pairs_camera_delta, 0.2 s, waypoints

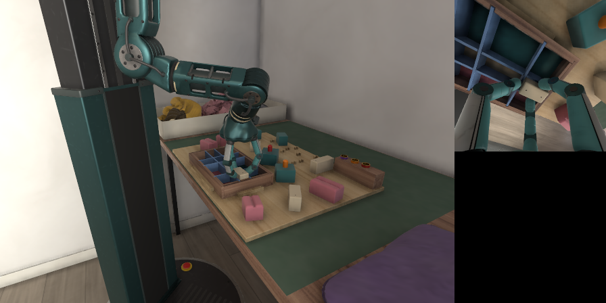R 32 50 708, 2 93 37, 45 32 -83, 35, tips 0 -27 152, 22 13 151, -22 13 151. Base. Camera 374, -2 -93 -37

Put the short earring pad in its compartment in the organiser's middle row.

position x=+0 y=+1 z=+0 rotation rx=+0.1 ry=-0.1 rz=+0.1 grip=+6 thumb thumb_x=+0 thumb_y=-1 thumb_z=+0 index index_x=+3 index_y=+2 index_z=+1 middle middle_x=-4 middle_y=+2 middle_z=+1 | base forward=+0 left=+0 turn_left=+0.0
